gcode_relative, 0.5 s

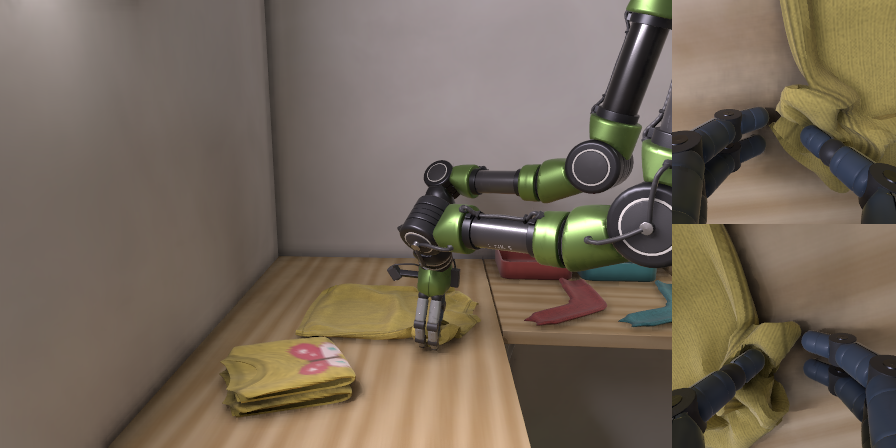R 494 -315 20, 6 0 -100, -8 -100 0, 28, tips 0 -23 145, 12 22 147, -12 22 147. L 444 -23 18, 5 -1 -100, -9 -100 0, 24, tips 0 21 145, 12 -20 146, -12 -20 146. Base. Camera 283 991 467, 31 -92 -23, -95 -31 -3

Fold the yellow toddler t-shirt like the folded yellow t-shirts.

T1 G91 G1 X0.0 Y0.0 Z0.0 A0.0 B0.0 C0.0 S19.6
T1 M100 (thumb) 0.0 -1.3 -0.4
T1 M100 (index) 0.0 -6.4 0.0
T1 M100 (middle) 0.0 -6.4 0.0
T2 G91 G1 X0.0 Y0.0 Z0.0 A0.0 B0.0 C0.0 S10.1
T2 M100 (thumb) 0.0 -5.0 -0.1
T2 M100 (index) 0.0 6.3 0.1
T2 M100 (middle) 0.0 5.0 0.0
